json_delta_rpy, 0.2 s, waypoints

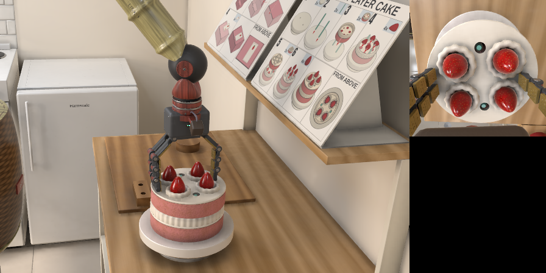R 608 -121 1046, 1 0 -100, 97 26 1, 123. Base. Camera 551 -1205 1611, 8 92 -38, 100 -7 4

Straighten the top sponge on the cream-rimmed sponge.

{"arm": {"position": {"x": -1.1, "y": 4.6, "z": -0.3}, "rotation": {"roll": 0.0, "pitch": 0.1, "yaw": -4.6}}}
